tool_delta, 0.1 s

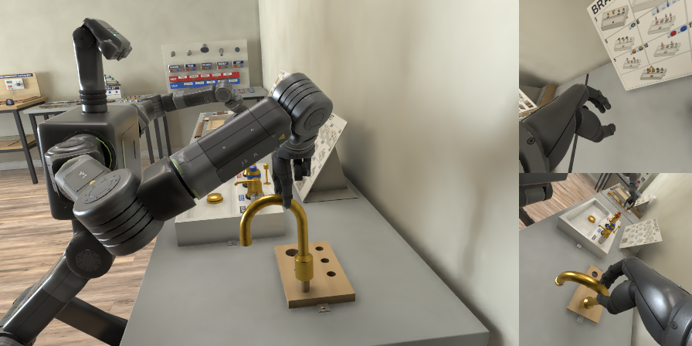R 33 283 656, 0 100 1, -9 -1 100, 15, tips 15 31 124, 23 61 125, 8 60 125, -9 41 58, -21 40 52. L -54 367 1546, 0 100 0, -88 1 -48, 29, tips 15 -25 125, 23 -69 125, 7 -69 125, -10 -40 66, -21 -39 60. Base. Camera 519, -2 33 94, 100 6 0

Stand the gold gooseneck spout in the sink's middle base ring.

R500501478500500500485t503531486i498485494m498483492r499501499l500501499 L500500501500500500499t500500500i500501500m500501500r500499499l500500500 B500500500
